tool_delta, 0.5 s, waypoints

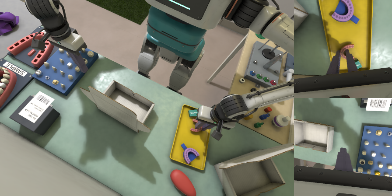R -203 571 372, 17 98 -11, -85 20 49, 0. L 306 697 177, 0 100 0, -96 0 28, 19. Camera 1541, 8 91 40, 100 -9 0

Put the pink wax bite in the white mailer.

R500500500 L500500456500500500498
